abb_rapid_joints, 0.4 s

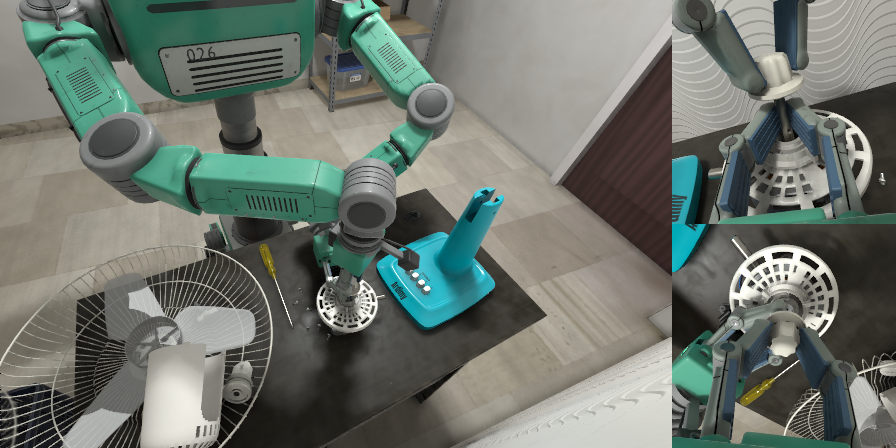R joints 79 -4 104 52 73 95 -153, 601 24 148, 0 0 -100, 46 -89 0, 23. L joints 73 14 60 95 -28 82 121, 598 25 105, 98 -20 1, -20 -98 0, 6. Torso joints 276. Base. Camera 839 -173 649, -56 36 -75, 48 88 6
T_ROB_R: MoveAbsJ [79.4,-4.2,104.1,52.2,72.5,94.9,-153.2], vmax, fine, tool0;
T_ROB_R: g_MoveTo 22.6;
T_ROB_L: MoveAbsJ [73.0,14.0,60.3,94.7,-28.2,81.7,120.9], vmax, fine, tool0;
T_ROB_L: g_MoveTo 6.1;
Set_torso [276.3];
Set_base [0.0,0.0,0.0];

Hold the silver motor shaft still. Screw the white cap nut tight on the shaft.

T_ROB_R: MoveAbsJ [78.0,-4.5,106.7,52.1,69.7,96.1,-137.8], vmax, fine, tool0;
T_ROB_R: g_MoveTo 0.0;
T_ROB_L: MoveAbsJ [73.0,14.1,60.2,94.9,-28.3,81.7,121.0], vmax, fine, tool0;
T_ROB_L: g_MoveTo 0.0;
Set_base [-0.2,0.0,0.0];
